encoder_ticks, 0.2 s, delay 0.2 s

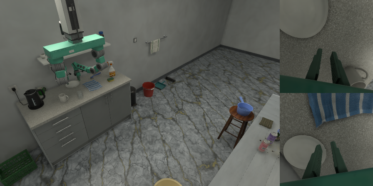R joints -15 -12 53 49 143 115 68, 453 -113 108, -5 0 -100, -100 1 5, 25. L joints -21 -8 70 21 148 105 -107, 464 55 113, -5 0 -100, -100 8 5, 24. Torso joints 562. Base. Camera -1718 723 1411, 59 -56 -58, -69 -72 -1
1879,1917,2657,2607,3672,3354,2816,25,1811,1962,2848,2285,3733,3238,833,24,562,0,0,2048

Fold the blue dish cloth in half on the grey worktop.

1874,1920,2656,2609,3665,3366,2850,25,1813,1962,2847,2287,3736,3235,838,24,562,0,0,2048
